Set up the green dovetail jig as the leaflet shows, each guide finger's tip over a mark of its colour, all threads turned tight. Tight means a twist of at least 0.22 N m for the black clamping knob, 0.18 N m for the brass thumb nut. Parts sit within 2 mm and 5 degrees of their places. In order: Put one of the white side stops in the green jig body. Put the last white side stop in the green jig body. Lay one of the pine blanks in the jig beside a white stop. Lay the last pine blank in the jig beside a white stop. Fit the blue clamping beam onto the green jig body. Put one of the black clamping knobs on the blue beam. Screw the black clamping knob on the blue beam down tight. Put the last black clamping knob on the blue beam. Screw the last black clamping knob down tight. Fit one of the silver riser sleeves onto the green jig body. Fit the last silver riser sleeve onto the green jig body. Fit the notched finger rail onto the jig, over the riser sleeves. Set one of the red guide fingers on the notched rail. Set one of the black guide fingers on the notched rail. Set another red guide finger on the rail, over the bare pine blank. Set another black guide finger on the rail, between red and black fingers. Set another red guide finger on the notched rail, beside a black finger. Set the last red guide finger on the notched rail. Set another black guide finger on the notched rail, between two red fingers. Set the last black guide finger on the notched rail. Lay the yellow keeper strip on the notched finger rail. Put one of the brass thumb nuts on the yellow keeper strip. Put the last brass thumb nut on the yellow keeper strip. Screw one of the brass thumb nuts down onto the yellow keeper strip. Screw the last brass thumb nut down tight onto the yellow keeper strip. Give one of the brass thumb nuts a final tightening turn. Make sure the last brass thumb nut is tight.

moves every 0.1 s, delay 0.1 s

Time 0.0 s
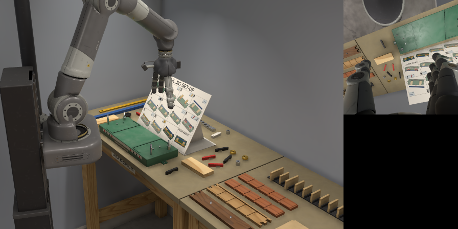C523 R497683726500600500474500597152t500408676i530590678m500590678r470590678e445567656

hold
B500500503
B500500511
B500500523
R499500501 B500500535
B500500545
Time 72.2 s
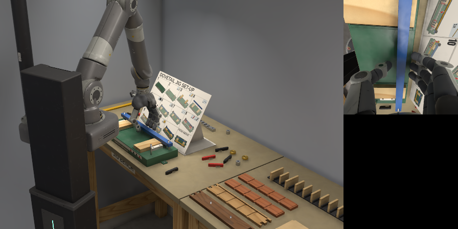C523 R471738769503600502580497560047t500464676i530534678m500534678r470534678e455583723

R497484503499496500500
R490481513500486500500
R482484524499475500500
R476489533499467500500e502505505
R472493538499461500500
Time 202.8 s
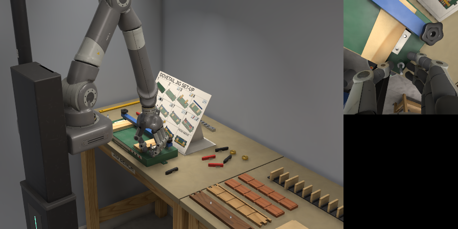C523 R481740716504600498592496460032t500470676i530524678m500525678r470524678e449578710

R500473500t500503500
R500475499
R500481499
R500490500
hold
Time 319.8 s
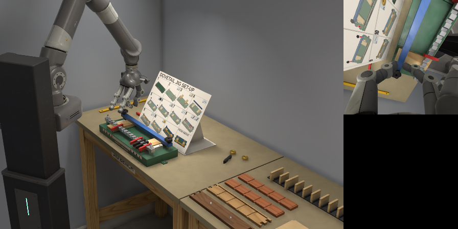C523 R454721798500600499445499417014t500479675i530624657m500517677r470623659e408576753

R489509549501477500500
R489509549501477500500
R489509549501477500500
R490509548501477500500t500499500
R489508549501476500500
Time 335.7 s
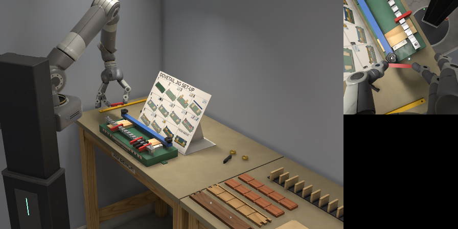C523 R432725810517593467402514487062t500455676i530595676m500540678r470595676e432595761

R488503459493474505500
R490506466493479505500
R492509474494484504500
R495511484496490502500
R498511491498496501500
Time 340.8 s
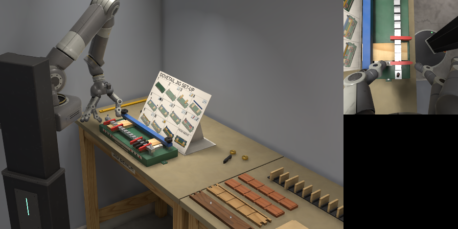C523 R424734790525591467413506450075t500449676i530625657m500548678r470625657e432593758

R488502541513539490500r500501499e496511516
R488504542514541490500r500502498e497514517
R488505542514542490500e495513519
R490504541513542491500e494511518
R494504539513542492500e494511515
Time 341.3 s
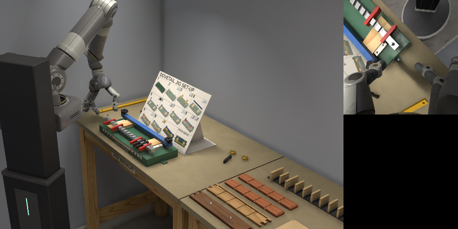C523 R418735813520594473408528527075t500449676i530625657m500548678r470623659e429598768

R501504534512543492500e496510511
R507504530512543493500e499508508
R512504527512543493500e501507505
R515505524511544494500
R516505523510544495500
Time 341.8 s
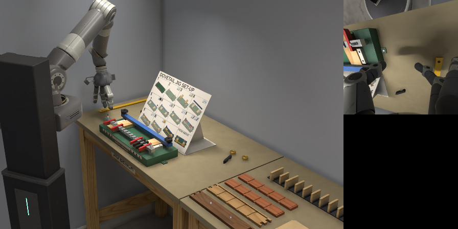C523 R419737832515597480465524590075t500449676i530625657m500548678r470623659e427604775

R517504523510544495500
R520504521510543496500e505507503
R523504519509543497500e508508501
R530504515508544497500e509508499
R536505511508545498500
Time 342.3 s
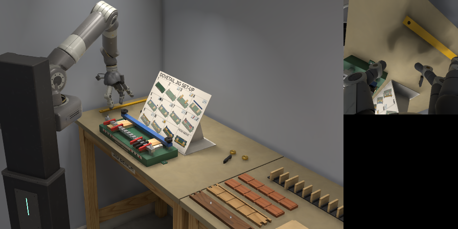C523 R429740844509599487548507587075t500449676i530625657m500548678r470623659e428608777

R541504508508545498500
R544504506507544499500
R543504505506543500500
R542505504506542500500e516512494
R538505504505538500500e514512495
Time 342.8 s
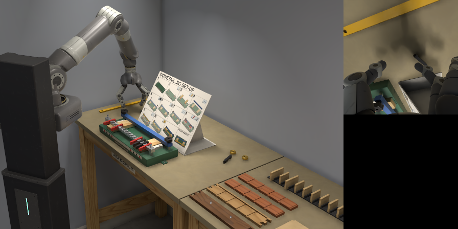C523 R451742849503600494598498519075t500449676i530625657m500548678r470623659e435614776

R532505503504531501500
R522506503503522501500
R514510501502514501500
R507508501501507500500
R502503500
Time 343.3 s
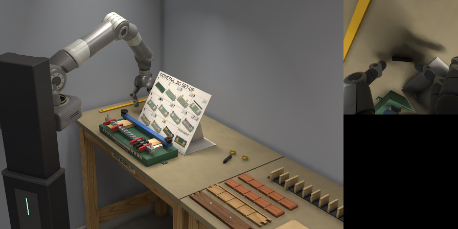C523 R467746851499600500594500466075t500449676i530625657m500548678r470623659e440620775

hold
R501499499
R500500500
R500505501
R499510501
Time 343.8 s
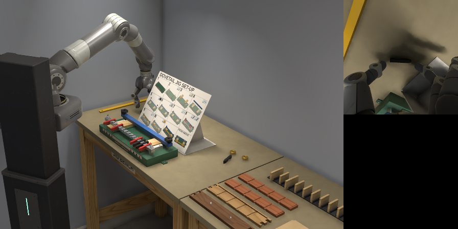C523 R467747851500600500593500464075t500449676i530625657m500548678r470623659e440621775

R500512500
R500511500
R500508500
R500506500
hold
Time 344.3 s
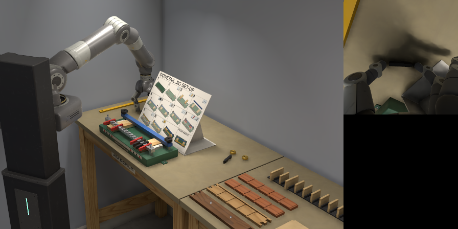C523 R467752851500600500593500464075t500449676i530625657m500548678r470623659e441625776

R500501500
hold
Rm500501501
Rt500502500m500499501r500502498
Rt500505500m500495500
Rm500495500
Rt500505500m500495500
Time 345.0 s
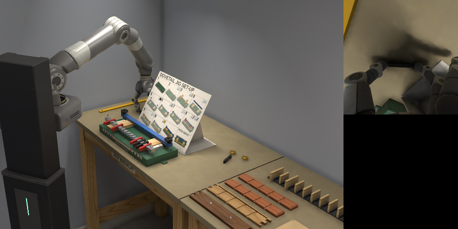C523 R468753851500600500593500464071t500452676i530625657m500546678r470622659e441625777

R499501500t500505500m500495500
Rm500494500r500502498
Rt500512498i500497503m500480496r500499500
Rt500520496i500493506m500469492r500495504
Rt500518497i500492506m500474494r500493505
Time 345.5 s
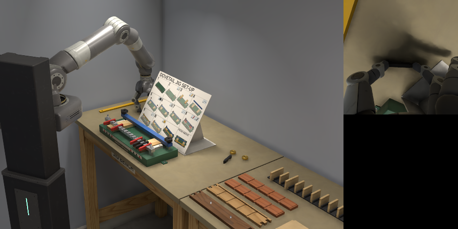C523 R467753851500600500593500465061t500457675i530623659m500541677r470619662e441625777

R500499500t500516497i500492506m500478495r500494504
R500496500t500512498i500492506m500482497r500496503
R500492500t500509499i500492505m500486498
R500490500t500508499i500492505m500488499r500501499
R501490499t500507499i500492505m500490499
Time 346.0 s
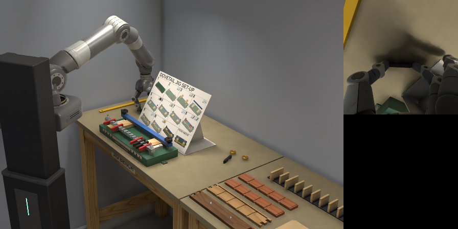C523 R467751851500600500593500465061t500457676i530609669m500541678r470608670e441624776

R500492499t500506499i500492505
R500493500i500492505m500491498
R500495500m500491499
R500497500i500497501
Ri500500499
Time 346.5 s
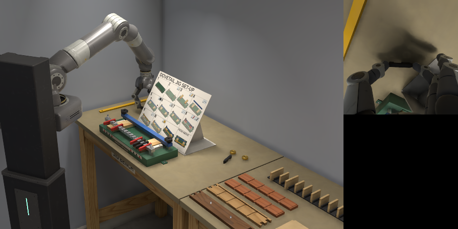C523 R467747851500600500594500465061t500457676i530599675m500542678r470603673e440621775

R500500501i500499500
Ri500498501
R499500500
R491497501500502500500
R480493504500505500500
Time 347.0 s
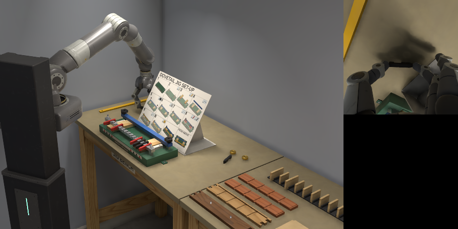C523 R467747851500600500593500464062t500457676i530596676m500542678r470603673e440621775

R467491506499509500500e486487505
R456491506499513500500e481484506
R452489499499517500500
R452487489499522500500
R456484479500526500500
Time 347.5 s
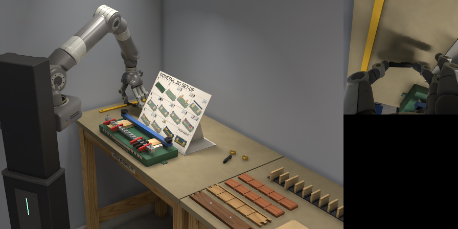C523 R445742852500600499581499442062t500457676i530596676m500542678r470603673e431612777

R459483472500528500500
R459483470500529500500
R459483470500530500500e473467486
R460483470499529500500
R461483469499530501500i500501499r500506496
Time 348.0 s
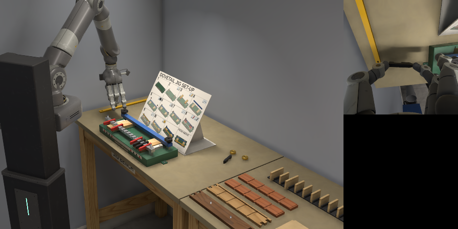C523 R422732837500600500538500408062t500457676i530596676m500542678r470603673e415592771

R469485463499532501500e464472482
R482488455499534500500e460473481
R500493452499534500500e466478482
R515497452499532500500e478485484
R523500453499530501500e486490487
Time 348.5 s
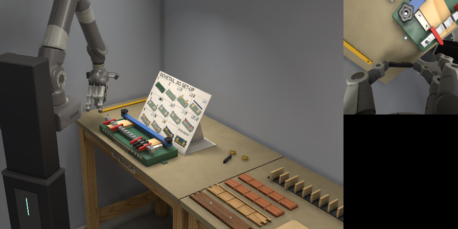C523 R413726813500600500476500403062t500457676i530597675m500542678r470605672e395576761

R525501453499529500500e489492490
R524501455499527500500e490494494
R522501458499525500500e491497497
R519504465499521500500e494500502
R515508472499517499500e497504507
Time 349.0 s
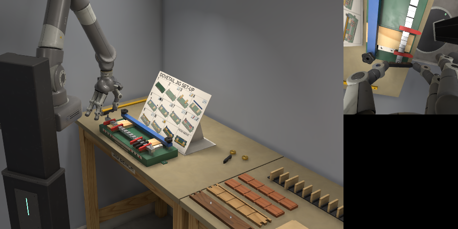C523 R426727788499600500430499429062t500457676i530597675m500542678r470605672e390572755

R510510481498511499500e499506511
R505511490499506500500e501507512
R502511496e502507511
R501510498e501507510
R500506500e500504507
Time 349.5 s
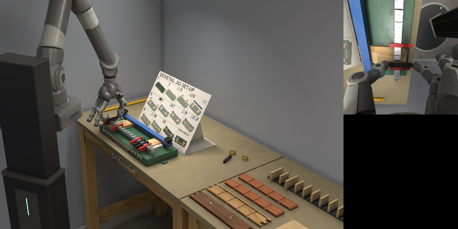C523 R430732781499600499420499440062t500457676i530597675m500542678r470605672e390575760

Re500501503
R500500500
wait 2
R500501500
R500502501
R501503501e496504506
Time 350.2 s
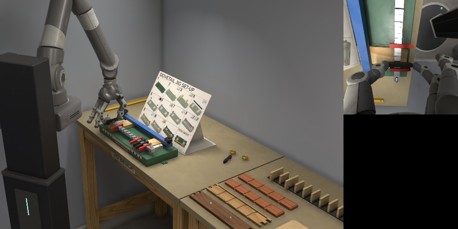C523 R430733781499600499420499440062t500457676i530597675m500542678r470605672e390576762

R500503500
R499505500
R500507499
R501507500
R500507501
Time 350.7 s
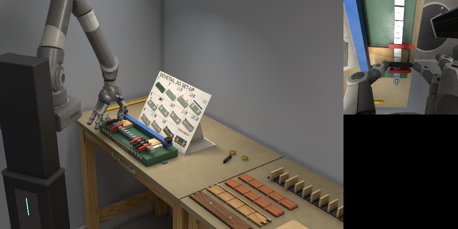C523 R430736781499600499420499440062t500457676i530597675m500542678r470605672e390578765

R500505500
hold
hold
hold
Rt500505500i500501500r500505496
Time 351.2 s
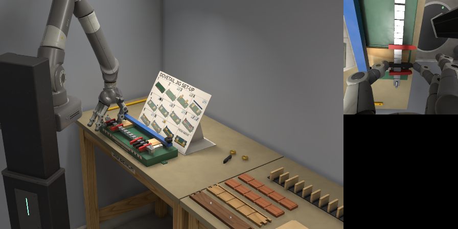C523 R430738781499600499420499440061t500457675i530597675m500542678r470605672e392579766

hold
hold
hold
Ri500501499r500506496
Rt500504499
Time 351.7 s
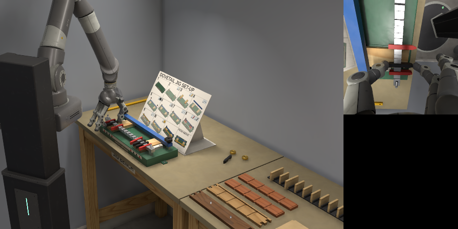C523 R430738781499600499420499440062t500457676i530598675m500542678r470604673e392579766

Ri500502499m500492498r500507496
Ri500502499
Rt500505500m500491499
Rt500507499i500499501m500488498r500499500
Rt500509499i500497502m500485498r500496502
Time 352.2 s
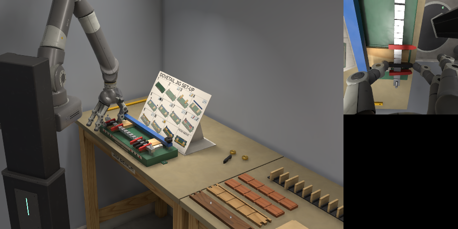C523 R430738781499600499420499440062t500457676i530600674m500542678r470610669e392579766

Ri500496502m500486498r500494503
Rt500508499m500487498r500493504
Rt500507499i500497501m500488498r500492504
Rm500489498r500493503
Rt500504499m500494499r500499501
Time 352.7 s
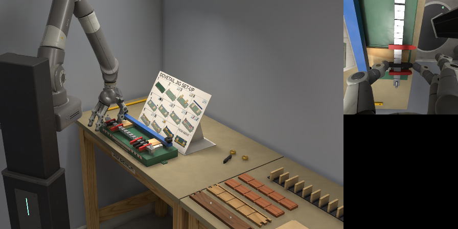C523 R430738781499600499420499440061t500457676i530596676m500542678r470601673e392579766

Rt500501500i500501500m500499500r500505498
Rt500499500m500501500
Rt500497500m500502500
Rt500496500m500503500
Rt500494500i500507496m500505500r500505496
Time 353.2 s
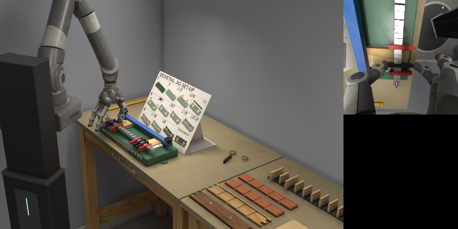C523 R430738781499600499420499440065t500456676i530596676m500544678r470603673e392579766

Ri500516491m500504500r500513492
Ri500521487r500515490
Ri500516489r500513490
Ri500512491r500506495
R500497500i500508493r500505496
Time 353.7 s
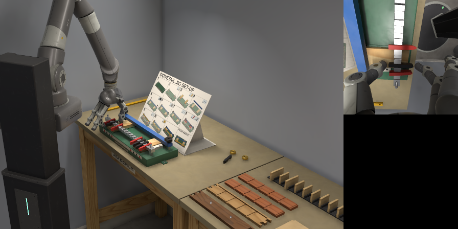C523 R430738781499600499420499440074t500451676i530616664m500548678r470618663e392579766

R500490500r500505496
R500485500i500502498r500505496
R500483500i500503497r500503497
R500487499i500503497
R500494500499500500500i500505496
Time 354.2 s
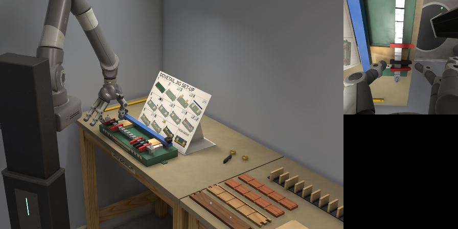C523 R430732781499600499420499440074t500450676i530621661m500548678r470623658e388576762

R500499500i500503497
hold
Ri500505496
R504498496t500508500i500505495m500493500
R513495489t500512500m500488500
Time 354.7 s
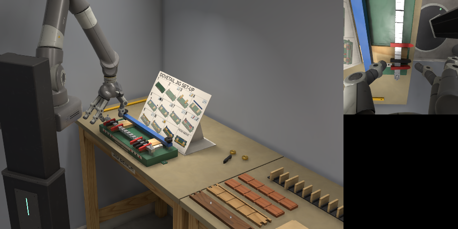C523 R430731781499600498420498440074t500450676i530620662m500548678r470624657e386576761

R522493480501499500500t500512500m500488500
R531493472t500512500m500488500
R537493467500498500500t500512500m500489500
R540495466500496499500t500512500m500489500
R541496467500492499500t500504500m500497500
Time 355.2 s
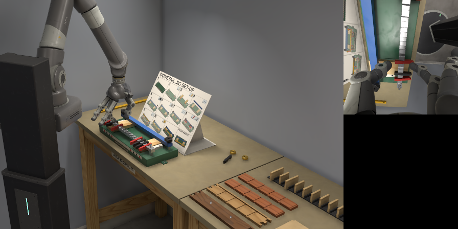C523 R444727769499600499421499439042t500466676i530619662m500532678r470624657e395574756

R543497468500487500500t500506499i500504496m500491498r500498502
R544498471500481500500t500502500i500505495m500498500r500501500
R545499473500476500500t500504500m500497501
R546500474500472499500t500504499m500496499r500499500e535507484
R547500474500471499500t500513496i500503498m500480493r500496503e535508482
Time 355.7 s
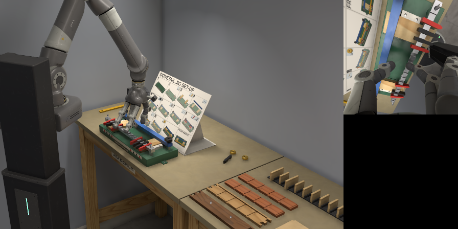C523 R468726752499600500443499418027t500474675i530619662m500524678r470625657e412576750

R547500474500471500500t500501500i500506495m500497500r500501499
R547500475500471500500t500508498i500503498m500490497r500502498
R546500475500471499500t500496502i500503497m500509504r500503497
R546500474500471499500t500496502i500502498m500508503r500505496
R546500474500471500500r500503497
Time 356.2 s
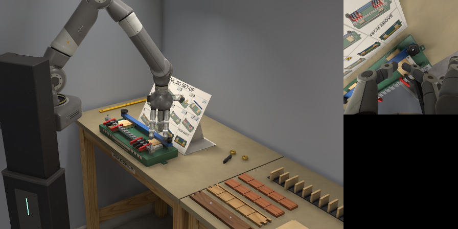C523 R495726738499600499497499400008t500481674i530622659m500513675r470618663e431582740

R547500475500471500500
R547500475500471499500r500505496
R546500475501471499500r500507494
R545501476501468500500
R545502478500463500500r500505496
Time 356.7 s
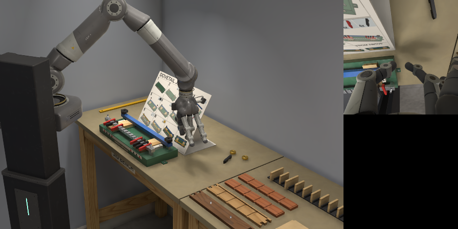C523 R521726724499600499551500414021t500477676i530624657m500521678r470620661e447592729

R539504484500459499500
R529506492500456499500r500501499
R521507498500455499500e514517479
R517508501501454500500e511515481
R516508502501454500500e510515485
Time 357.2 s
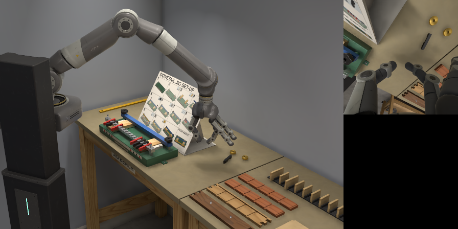C523 R540729717499600499597500477021t500477676i530624657m500521678r470625657e459604716

R515509503500454499500e510516487
R514509503500454499500
R514508503500455500500
R515508503500455500500
R515509503501454500500
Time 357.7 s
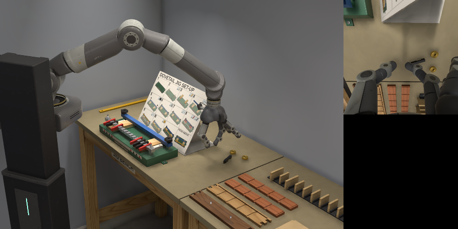C523 R549734718500600499578501562021t500477676i530624657m500521678r470625657e465613709

R515509503501454500500
R515508502500454500500
R515508503500455499500
R515509503500455499500
R515508502500455500500
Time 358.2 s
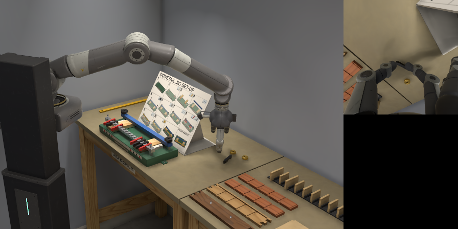C523 R557738720499600500500500600021t500477676i530624657m500521678r470625657e470626705

R514508503500456500500
R513508503500460499500
R511508502500466499500
R509509502500473500500
R506511501500482500500
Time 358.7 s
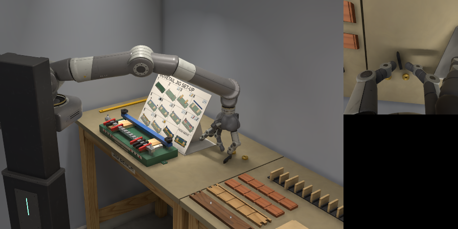C523 R565743721500600500429500570021t500477676i530624657m500521678r470625657e474639706

R503510501500490500500
hold
hold
hold
R500500500
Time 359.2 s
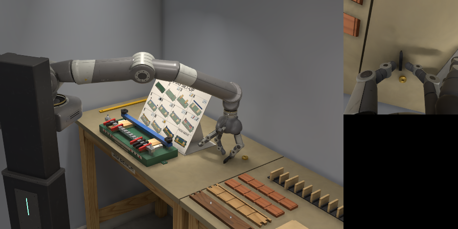C523 R566747722499600500417500556021t500477676i530624657m500521678r470625657e475645707

R500503500
R500509500
R500512501
R500511501
R500509500
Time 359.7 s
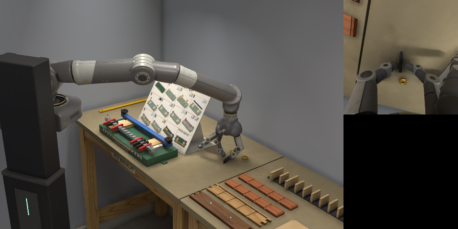C523 R566750722499600500417500556021t500477676i530624657m500521678r470625657e475648707

R500507499
R500505499
R499502500
hold
Rt500499500
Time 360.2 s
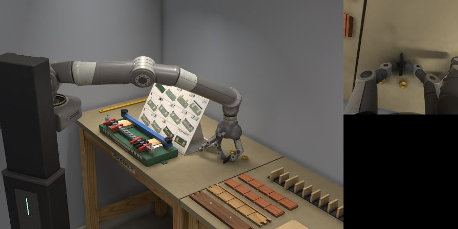C523 R567753722500600500417500556021t500477676i530624657m500521678r470625657e475650708

hold
Rt500504500m500495500
hold
Rm500495500
Rt500505500m500495500
Rm500495500
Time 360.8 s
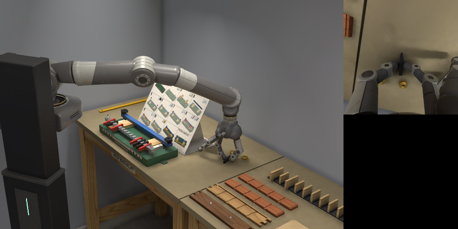C523 R567753722500600499417500556013t500480676i530624657m500516678r470625657e475649708

R499502500501499500500t500505500m500495500
Rt500505500m500495500
Rt500503498m500494497r500499501
Rt500512494i500495505m500480490r500496504
Rt500521489i500493506m500467481r500493506
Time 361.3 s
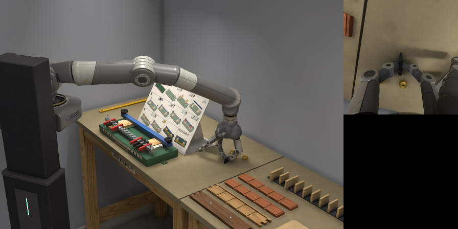C523 R567753722500600500417500555006t500483676i530624657m500512678r470624657e475649707

R499500501t500523488i500493506m500465479r500491507
R499497501i500492506r500491507
R500493501i500492506r500494504
R500490500t500522490i500492506r500497502
R500490500i500492505
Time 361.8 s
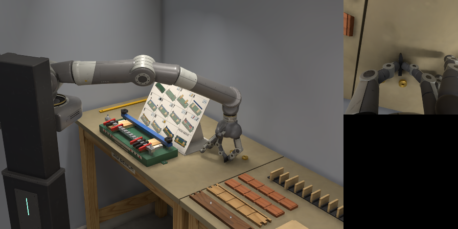C523 R566751722500600500417500555003t500485674i530612667m500511677r470607671e475648707

R500491500
R499492500i500496503
R499494500i500494503m500465479r500502498
R500496500i500496502
Ri500502499
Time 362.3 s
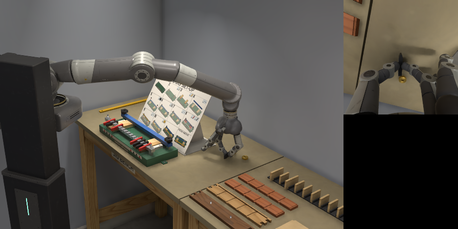C523 R566747722500600500417500555003t500485674i530602674m500511677r470604673e474645707

hold
hold
R499499500500505500500
R497499499501509501500
R496501498502512501500
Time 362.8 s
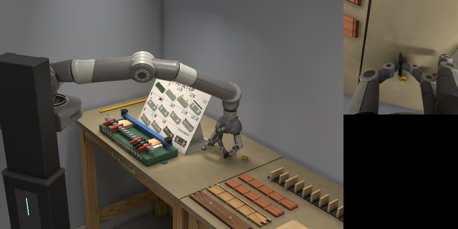C523 R566747722500600501420499559003t500485674i530606672m500511677r470602674e474644707

R495503498502515501500
R495503498502516501500
R495502498502516502500
R495501498502515502500
R496502498501513501500e500498494
